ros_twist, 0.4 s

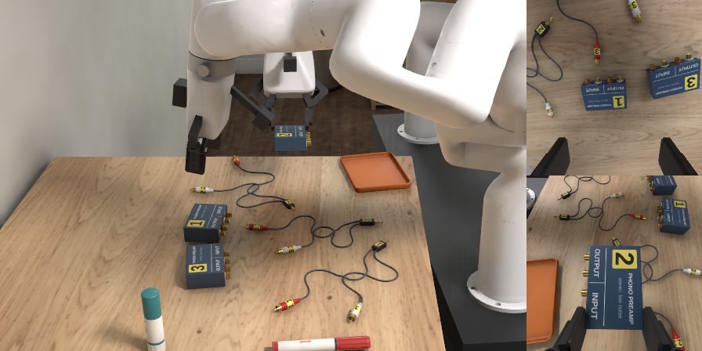R 389 -51 110, 4 59 -80, 100 -3 3, 59. L 544 205 160, 16 -4 -99, 24 97 0, 89. Camera 456 1450 718, -1 -90 -44, -100 3 -4

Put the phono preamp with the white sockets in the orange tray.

right_twist: {linear: {x: -0.217, y: -0.006, z: -0.033}, angular: {x: -0.16, y: 0.04, z: 0.19}}
right_gripper: {position: 0.048}
left_twist: {linear: {x: 0.000, y: 0.000, z: 0.000}, angular: {x: 0.00, y: 0.00, z: 0.00}}
left_gripper: {position: 0.089}
